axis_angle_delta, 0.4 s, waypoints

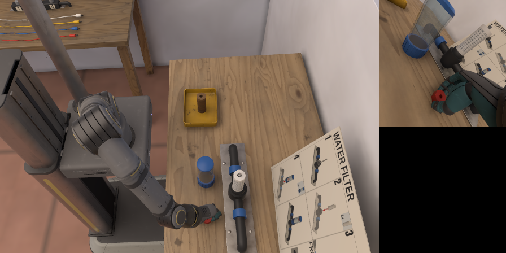R 362 -244 13, 0 0 -100, 93 36 0, 21, tips 13 21 104, 17 55 105, 3 54 105. Base. Camera 364 -583 1053, -4 55 -83, 100 -2 -6

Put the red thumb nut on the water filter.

position: 0.0 0.0 1.2; gripper: 0.6; thumb: 0.2 2.2 -0.7; index: 0.0 -1.5 -0.5; middle: 0.0 -0.9 -0.3
base: 0.0 0.0 0.0
